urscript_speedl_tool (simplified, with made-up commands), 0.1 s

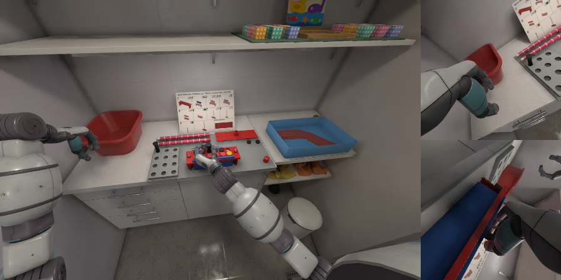R -12 558 553, 18 8 98, -98 9 18, 23, tips 21 34 153, 30 77 155, 5 79 155. L -535 459 430, 0 100 -1, 13 -1 -99, 43, tips 21 -26 153, 30 -89 155, 6 -90 154. Base. Head -8 42. Camera 1551, 0 67 74, 100 0 0

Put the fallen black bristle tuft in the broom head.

right: speedl(in_tool([0.000, 0.000, 0.000, 0.00, 0.00, 0.00]), a=5)
right: rq_move(193)
right: set_thumb([0.000, -0.039, 0.009])
right: set_index([0.000, 0.043, 0.000])
right: set_middle([0.000, 0.038, -0.001])
left: speedl(in_tool([0.000, 0.000, 0.000, 0.00, 0.00, 0.00]), a=5)
left: rq_move(163)
left: set_thumb([0.000, 0.000, 0.000])
left: set_index([0.000, 0.000, 0.000])
left: set_middle([0.000, 0.000, 0.000])
set_base([0.000, 0.000, 0.00])
set_head([0.00, 0.00])
